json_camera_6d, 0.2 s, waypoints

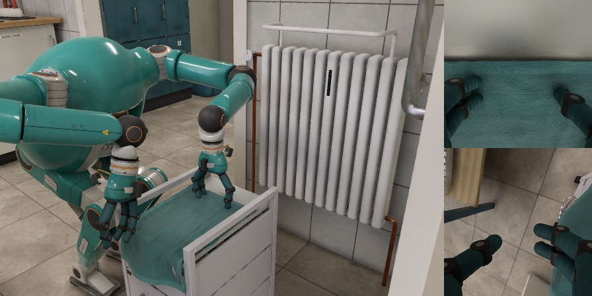R -233 196 834, -16 98 11, 33 -5 94, 35, tips 0 -27 145, 12 25 146, -12 26 146. L -23 140 1076, 1 92 40, 76 25 -60, 81, tips 0 50 146, 12 -48 147, -12 -48 147. Camera 1076, -2 -92 -40
{"right": {"position": [-0.233, 0.196, 0.834], "rotation": [-0.931, -0.185, 0.314, 0.329, -0.054, 0.943], "gripper": 0.035, "thumb": [0.000, -0.027, 0.145], "index": [0.012, 0.025, 0.146], "middle": [-0.012, 0.026, 0.146]}, "left": {"position": [-0.023, 0.140, 1.076], "rotation": [0.648, -0.310, 0.695, 0.761, 0.247, -0.599], "gripper": 0.081, "thumb": [0.000, 0.050, 0.146], "index": [0.012, -0.048, 0.147], "middle": [-0.012, -0.048, 0.147]}}

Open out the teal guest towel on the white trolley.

{"right": {"position": [-0.228, 0.183, 0.840], "rotation": [-0.970, -0.151, 0.190, 0.207, -0.105, 0.973], "gripper": 0.036, "thumb": [0.000, -0.027, 0.145], "index": [0.012, 0.025, 0.146], "middle": [-0.012, 0.026, 0.146]}, "left": {"position": [-0.003, 0.132, 1.095], "rotation": [0.648, -0.314, 0.694, 0.761, 0.248, -0.599], "gripper": 0.080, "thumb": [0.000, 0.050, 0.145], "index": [0.012, -0.048, 0.147], "middle": [-0.012, -0.048, 0.147]}}
